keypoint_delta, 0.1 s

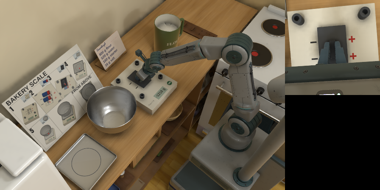R -20 1107 899, -38 87 31, 62 -1 79, 11. Camera 1182, 0 82 58, 100 0 0

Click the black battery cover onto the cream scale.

R500507501507499508494499491
